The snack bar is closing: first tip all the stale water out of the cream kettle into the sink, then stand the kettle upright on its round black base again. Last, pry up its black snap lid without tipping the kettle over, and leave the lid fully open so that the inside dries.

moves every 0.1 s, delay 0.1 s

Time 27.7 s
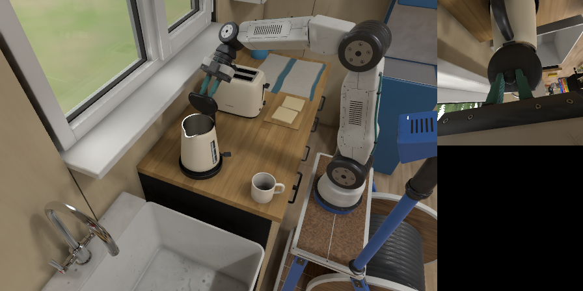C545 R486654468456572446584512447023

R501501504
R500501501
hold
hold
hold
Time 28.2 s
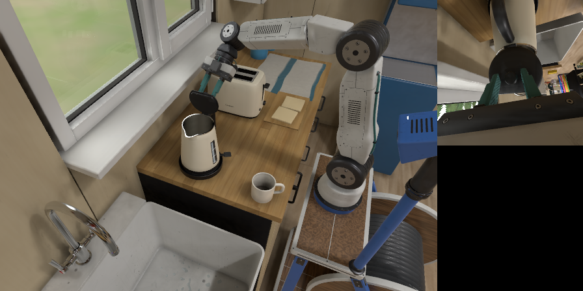C545 R487655470455570444583510446046

hold
hold
R504497505
R509494510501500500500
R516489514504499500500
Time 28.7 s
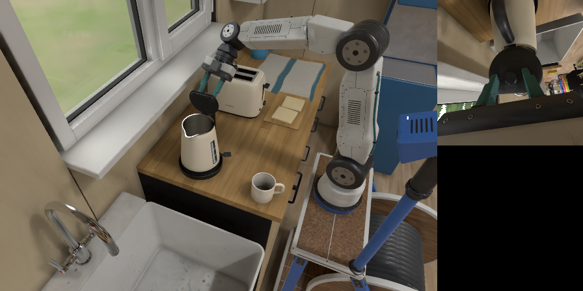C545 R488654470455570444583510446046

R524486514506498500500
R535482506510497501500
R542481498513497501500
R541481494513497500500
R534486495511497500500
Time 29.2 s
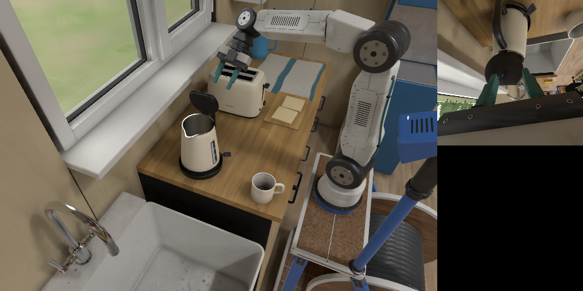C545 R506645474457578456585520452046

R525489496508498500500
R516493498505499499500
R508497499503499499500
hold
hold
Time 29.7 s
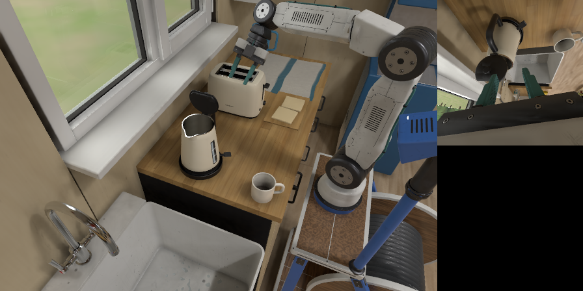C545 R516641473458583464587525457046

hold
hold
hold
hold
hold
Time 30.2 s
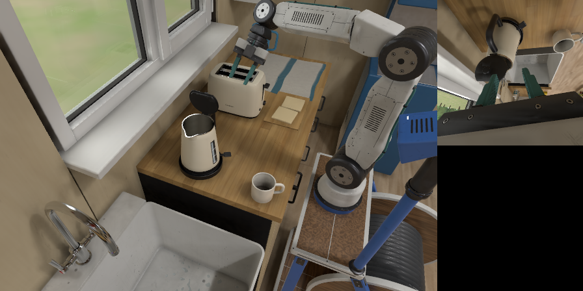C545 R516641473458583464587525457046

hold
hold
hold
hold
hold
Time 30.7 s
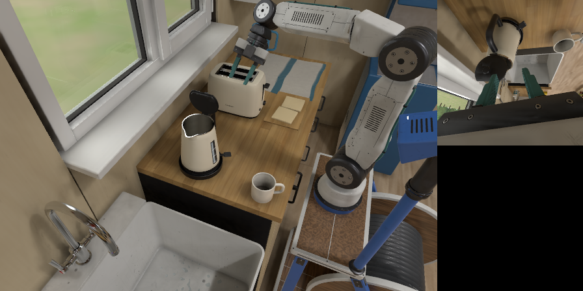C545 R516641473458583464587525457046

hold
hold
hold
hold
hold
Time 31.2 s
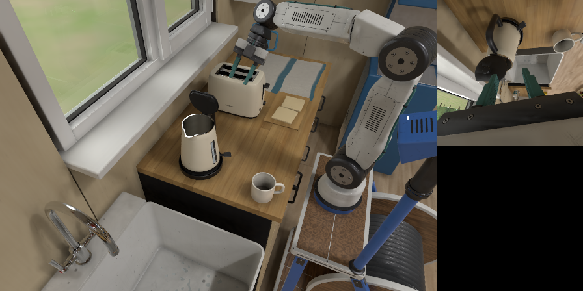C545 R516641473458583464587525457046

done
